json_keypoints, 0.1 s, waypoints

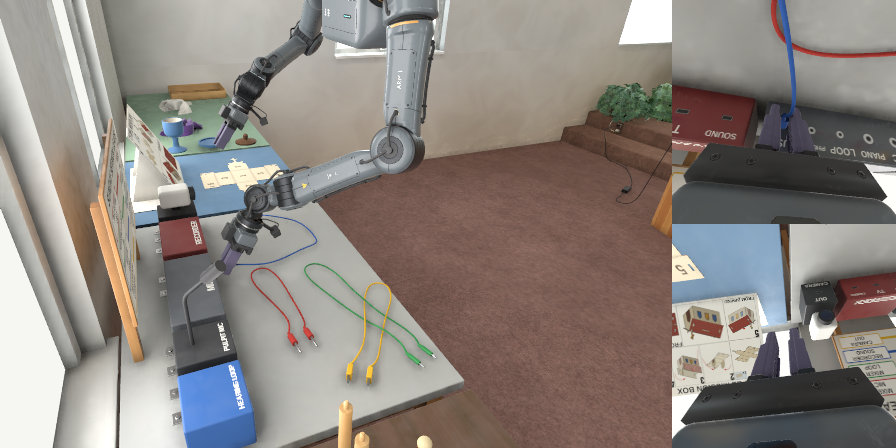R 373 -278 236, 57 5 -82, -9 100 0, 18. L 445 144 49, 52 1 -85, -1 100 0, 15. Base. Camera 533 1103 699, -33 -81 -49, -93 37 2
{"right": {"points": [304.8, -284.5, 334.1, 375.0, -296.9, 235.8, 371.5, -259.4, 235.7]}, "left": {"points": [383.0, 143.4, 152.0, 445.2, 161.6, 49.5, 445.5, 126.9, 49.4]}, "base": [0.0, 0.0, 0.000]}

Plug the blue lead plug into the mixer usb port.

{"right": {"points": [307.6, -284.6, 334.9, 378.0, -297.1, 236.7, 374.5, -259.5, 236.7]}, "left": {"points": [384.2, 144.9, 151.5, 448.8, 154.4, 50.2, 448.9, 134.2, 50.5]}, "base": [0.3, -0.3, 0.000]}
